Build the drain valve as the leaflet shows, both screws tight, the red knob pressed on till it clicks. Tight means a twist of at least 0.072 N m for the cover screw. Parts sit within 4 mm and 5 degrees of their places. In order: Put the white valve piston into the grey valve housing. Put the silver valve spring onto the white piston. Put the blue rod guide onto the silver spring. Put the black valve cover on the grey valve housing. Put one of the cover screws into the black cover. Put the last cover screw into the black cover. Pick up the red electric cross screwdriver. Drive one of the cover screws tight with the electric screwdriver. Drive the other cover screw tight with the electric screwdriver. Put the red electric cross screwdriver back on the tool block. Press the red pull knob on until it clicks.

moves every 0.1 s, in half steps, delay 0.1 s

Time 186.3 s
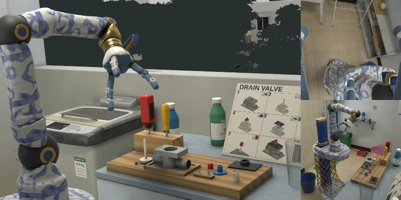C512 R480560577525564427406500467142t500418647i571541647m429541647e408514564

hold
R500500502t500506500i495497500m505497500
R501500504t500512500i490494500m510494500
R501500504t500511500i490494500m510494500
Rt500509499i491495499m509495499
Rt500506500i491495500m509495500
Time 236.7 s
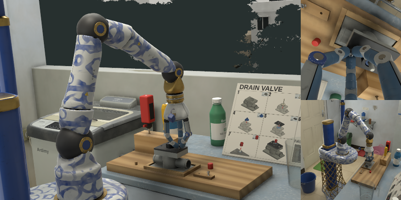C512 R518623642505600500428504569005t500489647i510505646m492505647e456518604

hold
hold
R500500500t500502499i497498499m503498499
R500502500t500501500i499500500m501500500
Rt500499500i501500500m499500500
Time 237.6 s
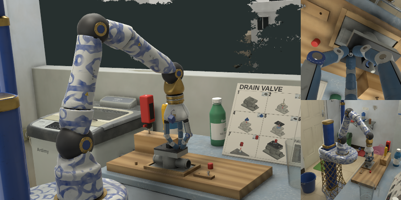C512 R518623642505600500428504569009t500487647i511506647m490506647e456518604

R511470488500508500500i505503500
R527478469502516500500i503502500m496502500
R542496454502524502500
R553510444502530502500
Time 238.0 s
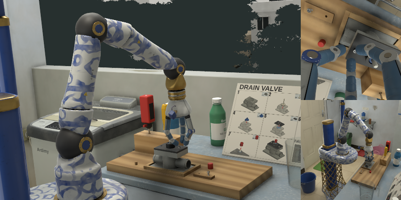C512 R521619639505600500432503573021t500481647i516509646m485509647e456518603

R555520442502532502500
R553524442502532502500
R550526447502530502500
R542530456502524502500
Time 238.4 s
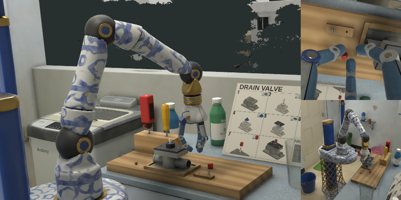C512 R532623626502600500450501587021t500481647i516509646m484509647e463520604

R529536467502518500500
R516536481500510500500
R508530491500506500500e515510515
R502518498e506504511
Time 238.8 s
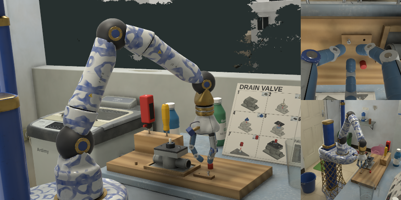C512 R539630619501600501463499593021t500481647i516509646m484509647e470523605

hold
hold
hold
R500514498
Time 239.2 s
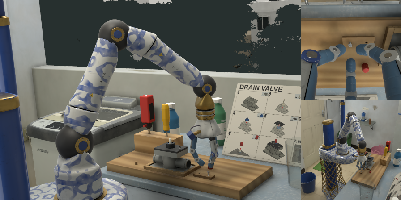C512 R539633619501600501464499593021t500481647i516509646m484509647e471524607

R501528496
R500534498
R500530500
R500524500
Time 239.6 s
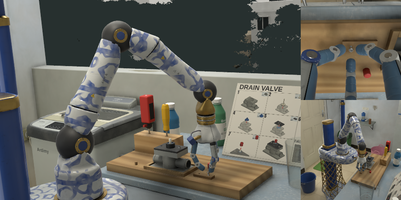C512 R539637618501600501464499593021t500481647i516509646m484509647e474525608

R500516500
R500508500
hold
hold
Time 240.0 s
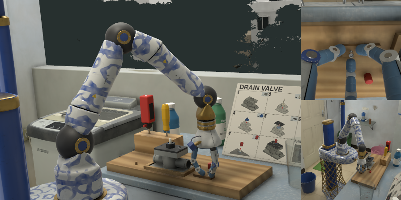C512 R539641618501600501464499593021t500481647i516509646m484509647e476526608

R500498500i497498501m505497500
R500496500
R500496500i496498500m505497500
Ri495497500m505497500
Ri495497500m505497500
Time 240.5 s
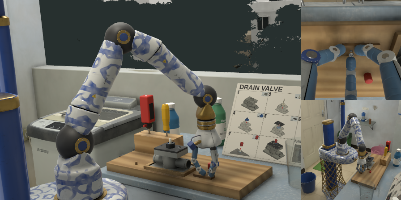C512 R539641618501600501464499593016t500481647i513507647m488507647e475526608

Ri495497500m505497500
Ri494497500m506497500
Rt500502499i497499498m503498498
Rt500505498i493496495m506496495
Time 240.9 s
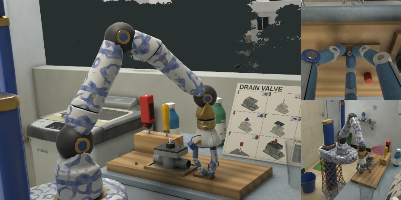C512 R539640618501600501464499593010t500481647i509505648m492504648e475526608

Rt500506498i493496495m506496495
hold
R500496498t500502499
R498478500i495496497
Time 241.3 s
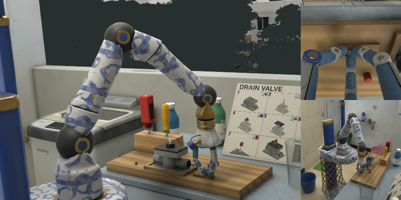C512 R539640618501600501464499593005t500485646i507505646m494503646e475526608

R495454503t500502499i496495497
R485432511498504500500i496497498m505498498
R474422525498508500500t500501500
R461426541500514500500t500498502i500501502m500502502
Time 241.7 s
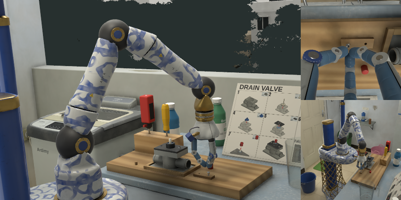C512 R538632619501600501465500594001t500486645i506502645m495501645e470523606

R469456530t500501502i497500501m502501501
R487486512500504502500t500502501
Rt500505500
Rt500505500m503500499
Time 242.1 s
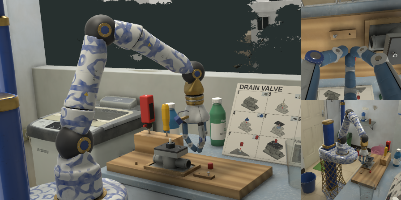C512 R532622625502600501471500596003t500487647i507503648m494502647e462520604

Rt500502500i501501499m499503499
R503506496t500496500i507504499m493506499
R510516492t500492500i509506499m490507499
R515526485t500492500
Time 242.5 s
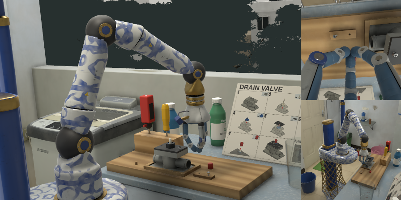C512 R532622625501600501471500596003t500489647i508504647m492504647e463520604

R520532482
R523536478m498501500
R523538480
R518538483
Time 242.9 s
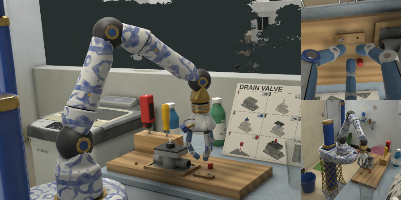C512 R536629621501600501471500596021t500481647i516509647m484509647e468522606

R510536490
R505532495
R500526498
R500520500
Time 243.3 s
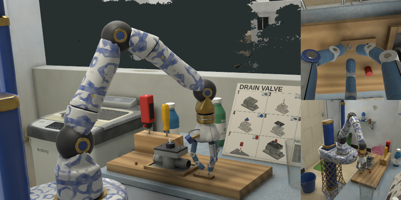C512 R539637619501600501471500596021t500481647i516509647m484509646e473525608

R500516500
R500510500
hold
hold
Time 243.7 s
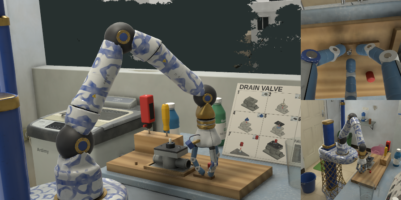C512 R539640619501600501471500596021t500481647i516509647m484509646e475526608

R500498500t500501500i498499500m501500500
R500498500502502500500t500505500i495497500m504498500
hold
Rt500505500i495497500m504497500
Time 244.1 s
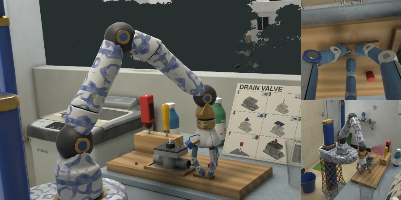C512 R539640619501600501472499596016t500484647i513508647m486508647e475526608

Rt500505500i495497499m504497500
Rt500505500i495497499m504497500
Rt500505500i495497500m504498500
Rt500501499i498499499m502499499
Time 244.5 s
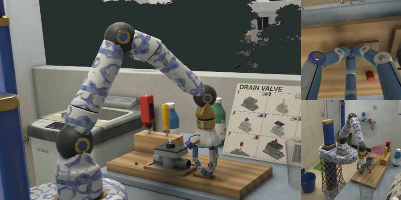C512 R539640619501600502472499596007t500489647i509505647m489506647e475526608

Rt500504497i494496496m506497496
Rt500505497i493496495m507496496
Ri494496496
hold
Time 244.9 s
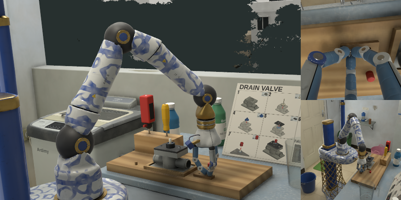C512 R539640619501600501472499596005t500489647i508505646m490505646e475526608

Ri495497497
R500496500
R500492500
R500488500
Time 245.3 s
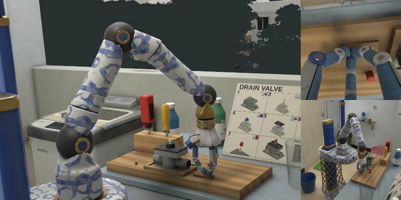C512 R539640619501600501472499596005t500489647i508505646m490506647e475526608

R500484500
R498470502
R493454505
R482438517500504500500
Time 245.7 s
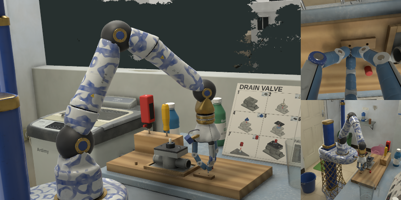C512 R538635619501600502472499596005t500489647i508505646m490506647e473525607

R469430530500510500500
R454434545500514502500
R441442557500516502500
R433452564500518502500
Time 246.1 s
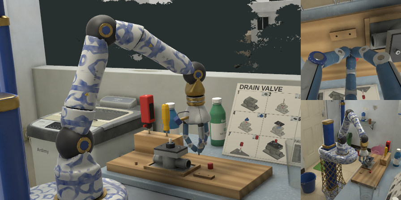C512 R531621626502600502480499598005t500489647i508505646m490506647e463520604

R429460567500518502500
R428464569500520502500m505495497
R431466567500520502500
R433470568502518502500
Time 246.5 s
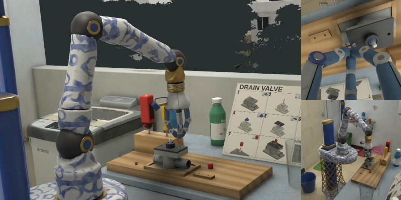C512 R516612641502600501494499600005t500489647i508505646m490505647e452517601

R438476561502516502500
R449500549500514502500
R464526533500510502500
R482538519t500504498i496497498m505498497
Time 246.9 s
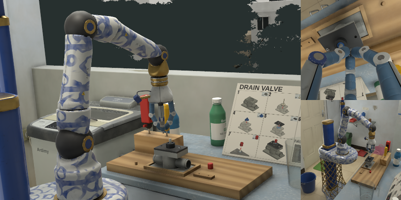C512 R504610653502600501506499600005t500489647i508505646m490505647e448516600

R494536507502502500500t500503498i497498498
R500522500
hold
R500500500m504498498
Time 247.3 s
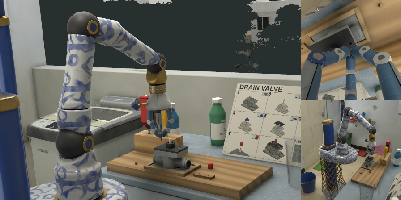C512 R503616655501600502507498600005t500489646i508505646m490505646e449516603

hold
R500500500
R498510500498500498500
R498520500496500497500
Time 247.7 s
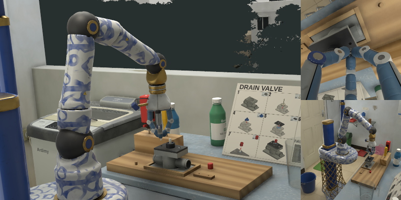C512 R503616655502600502507498600005t500489646i508505646m490506646e449516603

R498520500496500497500
R500514500
R500512500
R500512500
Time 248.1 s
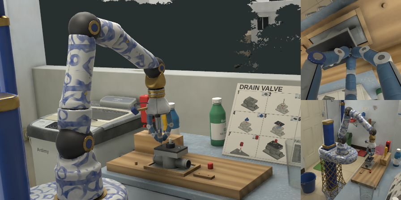C512 R502620655503600500507500600005t500489646i508505646m490506646e450517604

R500512500
R500510498
hold
R500502500
